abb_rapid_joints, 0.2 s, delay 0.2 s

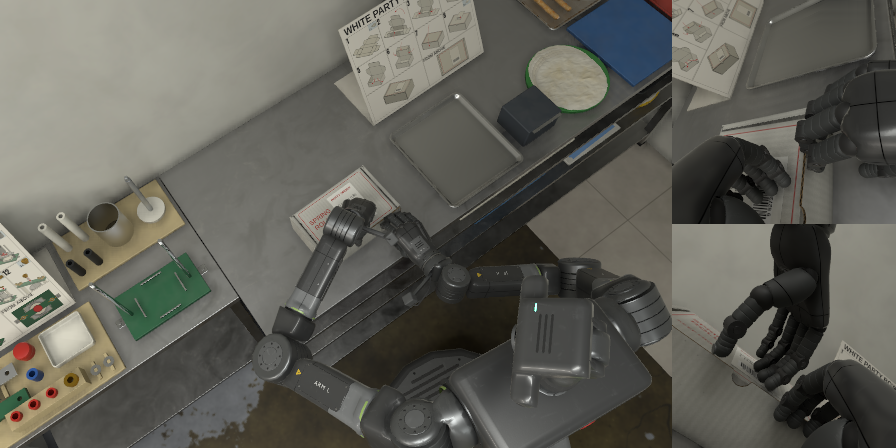R joints 25 19 -64 109 -42 -63 72, 475 8 881, 66 10 -74, 73 11 67, 37, tips 15 21 124, 21 72 126, 5 75 126, -13 73 121, -27 75 109. L joints 61 32 -64 96 60 -69 10, 504 70 915, -5 7 -100, -68 72 8, 58, tips 15 -11 124, 21 -83 125, 4 -84 125, -12 -84 122, -27 -86 109. Torso joints 324. Base. Camera -8 338 2261, 38 -15 -91, -46 -89 -5
T_ROB_R: MoveAbsJ [24.6,19.0,-64.4,108.6,-42.1,-63.1,72.0], vmax, fine, tool0;
T_ROB_R: g_MoveTo 37.2;
T_ROB_R: Set_thumb [15.1,21.2,124.5];
T_ROB_R: Set_index [20.7,72.4,125.7];
T_ROB_R: Set_middle [4.5,74.5,125.5];
T_ROB_R: Set_ring [-12.9,73.0,121.4];
T_ROB_R: Set_little [-27.1,75.3,109.2];
T_ROB_L: MoveAbsJ [61.4,31.5,-63.7,95.8,59.8,-69.4,9.7], vmax, fine, tool0;
T_ROB_L: g_MoveTo 57.9;
T_ROB_L: Set_thumb [14.7,-10.6,124.3];
T_ROB_L: Set_index [21.1,-83.3,125.4];
T_ROB_L: Set_middle [4.3,-83.8,125.2];
T_ROB_L: Set_ring [-12.2,-83.6,121.7];
T_ROB_L: Set_little [-27.5,-85.6,109.2];
Set_torso [323.8];
Set_base [0.0,0.0,0.0];

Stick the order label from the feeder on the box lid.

T_ROB_R: MoveAbsJ [29.8,34.6,-61.1,120.6,-24.0,-54.7,66.6], vmax, fine, tool0;
T_ROB_R: g_MoveTo 75.4;
T_ROB_R: Set_thumb [15.1,1.8,124.6];
T_ROB_R: Set_index [20.7,91.9,125.8];
T_ROB_R: Set_middle [3.5,92.7,125.3];
T_ROB_R: Set_ring [-12.9,92.4,121.5];
T_ROB_R: Set_little [-27.1,91.7,108.3];
T_ROB_L: MoveAbsJ [63.1,33.1,-62.4,96.8,63.0,-72.0,9.0], vmax, fine, tool0;
T_ROB_L: g_MoveTo 78.4;
T_ROB_L: Set_thumb [14.7,-1.1,124.3];
T_ROB_L: Set_index [21.1,-92.3,125.3];
T_ROB_L: Set_middle [4.3,-94.7,125.4];
T_ROB_L: Set_ring [-12.2,-93.2,121.7];
T_ROB_L: Set_little [-27.5,-92.6,108.4];
